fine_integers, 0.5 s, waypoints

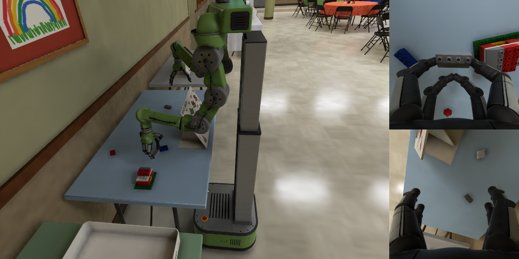R 360 -487 1043, 0 0 -100, 90 43 0, 126, tips 18 -74 147, 18 74 147, -18 74 147, -18 -74 147. L 429 150 858, 0 -1 -100, 20 98 -1, 57, tips 18 35 146, 18 -38 146, -18 -5 147, -18 5 147. Base. Camera 0 1152 1680, 14 -83 -54, -99 -13 -6
35976,-48709,104252,-16703,-26601,-28,12610,1842,-7384,14667,1842,7366,14673,-1842,7367,14672,-1842,-7367,14672,42870,15017,85832,3226,31232,-98,5703,1823,3518,14614,1842,-3785,14609,-1842,-487,14650,-1842,450,14681,0,0,0

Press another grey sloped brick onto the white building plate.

35978,-48707,104254,-16564,-26636,10,12610,1843,-7381,14668,1842,7364,14673,-1842,7365,14673,-1842,-7362,14674,43220,22605,87059,-9645,29874,76,4279,1826,931,13855,1842,-64,13421,-1842,2926,12283,-1842,-3106,12178,12,-34,-1
